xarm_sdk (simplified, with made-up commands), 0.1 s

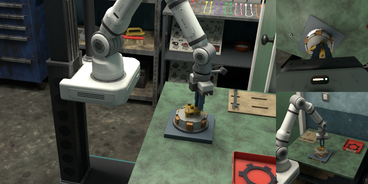R 492 -163 113, 0 0 -100, 55 -83 0, 16. Base. Camera 555 -1464 890, -20 85 -49, 97 24 1
arm.set_servo_cartesian([492.1, -163.3, 113.4, -179.8, 0.1, 33.6])
arm.set_gripper_position(125)
base.move(0.0, 0.0, 0.0)

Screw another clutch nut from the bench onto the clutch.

arm.set_servo_cartesian([492.2, -163.3, 121.2, -179.8, 0.1, 55.1])
base.move(-0.2, 0.0, 0.0)
